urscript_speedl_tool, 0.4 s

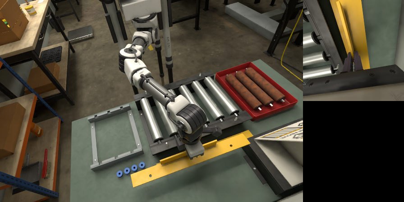R 52 618 255, 0 100 0, 30 0 -96, 6. Base. Camera 768, -11 76 64, 99 15 0

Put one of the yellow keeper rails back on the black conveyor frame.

speedl(in_tool([0.165, -0.175, -0.009, 0.00, 0.00, 0.00]), a=5)
rq_move(254)
set_base([0.000, 0.000, 0.000])
